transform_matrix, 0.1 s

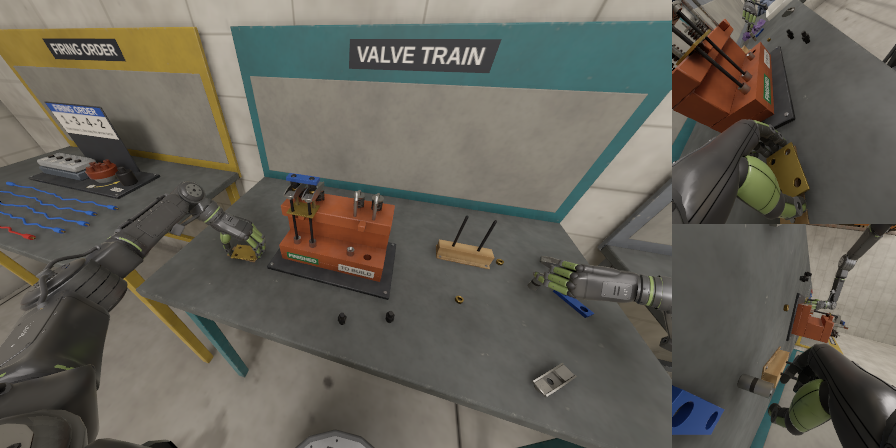R 566 -443 66, 82 29 -50, -33 94 0, 17, tips 15 25 124, 15 70 125, 6 44 74, -10 40 65, -21 39 59. L 515 390 19, 0 -1 -100, -14 99 -1, 73, tips 15 -4 124, 21 -91 126, 4 -92 125, -12 -89 122, -27 -91 109. Base. Camera 107 17 534, 75 15 -64, 20 -98 0
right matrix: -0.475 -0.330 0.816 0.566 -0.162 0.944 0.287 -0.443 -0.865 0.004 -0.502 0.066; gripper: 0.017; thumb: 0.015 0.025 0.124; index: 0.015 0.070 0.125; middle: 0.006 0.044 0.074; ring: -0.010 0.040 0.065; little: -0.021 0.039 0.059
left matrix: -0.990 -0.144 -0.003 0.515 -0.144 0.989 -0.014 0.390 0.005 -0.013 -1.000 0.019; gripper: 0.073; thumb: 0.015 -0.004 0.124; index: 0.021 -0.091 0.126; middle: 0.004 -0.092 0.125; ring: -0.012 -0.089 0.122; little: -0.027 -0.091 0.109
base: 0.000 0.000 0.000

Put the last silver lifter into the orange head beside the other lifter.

right matrix: -0.475 -0.329 0.816 0.566 -0.164 0.944 0.285 -0.444 -0.865 0.001 -0.503 0.049; gripper: 0.019; thumb: 0.015 0.023 0.124; index: 0.015 0.071 0.125; ring: -0.010 0.040 0.066; little: -0.021 0.038 0.059
left matrix: -0.990 -0.144 -0.002 0.515 -0.144 0.989 -0.013 0.390 0.004 -0.013 -1.000 0.019; gripper: 0.054; thumb: 0.015 -0.011 0.124; index: 0.021 -0.086 0.126; middle: 0.004 -0.088 0.125; ring: -0.012 -0.088 0.122; little: -0.027 -0.088 0.109
